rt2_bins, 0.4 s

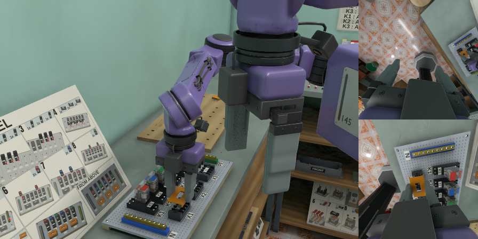R 539 -65 76, -1 -1 -100, 76 -65 0, 34. L 542 251 330, 0 0 -100, 0 -100 0, 94. Camera 743 604 549, -26 -88 -39, -96 29 1

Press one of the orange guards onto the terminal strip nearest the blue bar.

0 128 128 123 128 128 128 255 128 128 128 128 128 128 0
